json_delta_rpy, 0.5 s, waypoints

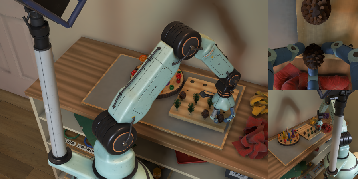R 430 -262 67, 1 0 -100, 90 -44 1, 31, tips 0 -23 146, 20 12 146, -20 11 147. Base. Camera -690 -456 1258, 64 35 -68, 45 -89 -4

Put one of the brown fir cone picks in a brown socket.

{"arm": {"position": {"x": 0.7, "y": 1.7, "z": 22.7}, "rotation": {"roll": -0.1, "pitch": 0.1, "yaw": 0.3}, "grip": 0.08, "thumb": {"thumb_x": 0.0, "thumb_y": 10.4, "thumb_z": -4.1}, "index": {"index_x": -13.2, "index_y": -7.9, "index_z": -6.4}, "middle": {"middle_x": 13.4, "middle_y": -8.2, "middle_z": -6.3}}, "base": {"forward": -0.5, "left": 0.2, "turn_left": 0.0}}
